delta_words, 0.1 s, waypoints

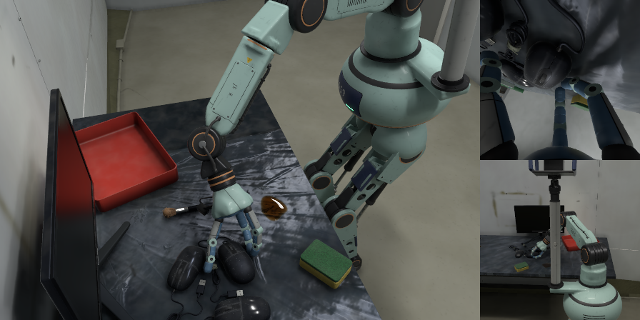R 3 767 550, 34 73 -60, 87 -1 49, 64, tips 0 -99 138, 9 5 146, -9 5 146. Camera 1544, -1 67 74, 100 2 0

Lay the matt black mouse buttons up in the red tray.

R right 0 tipaway 0 close 1i500500500m500500500
